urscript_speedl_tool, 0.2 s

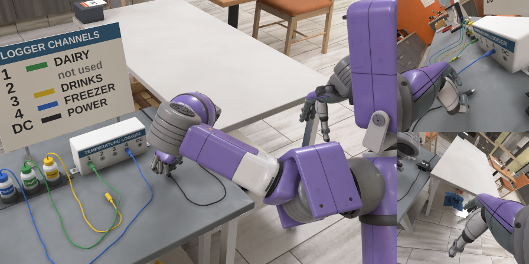R 322 654 927, 3 99 -12, -29 12 95, 96, tips 15 -12 123, 21 106 124, 4 106 125, -13 107 122. L -85 823 940, -8 99 12, 81 0 58, 15, tips 17 -26 106, 17 -68 108, 6 -44 74, -10 -40 66. Base. Camera 844, 1 59 81, 100 -1 0

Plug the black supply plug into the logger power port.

speedl(in_tool([0.000, 0.000, 0.000, 0.00, 0.00, 0.00]), a=5) # right
rq_move(0) # right
set_thumb([0.000, 0.000, 0.000]) # right
set_index([0.000, 0.000, 0.000]) # right
set_middle([0.000, 0.000, 0.000]) # right
set_ring([0.000, 0.000, 0.000]) # right
speedl(in_tool([-0.023, 0.003, 0.039, 0.00, 0.00, 0.00]), a=5) # left
rq_move(215) # left
set_thumb([0.000, 0.000, 0.000]) # left
set_index([0.000, 0.000, 0.000]) # left
set_middle([0.000, 0.000, 0.000]) # left
set_ring([0.000, 0.000, 0.000]) # left
set_base([0.000, 0.000, 0.00])
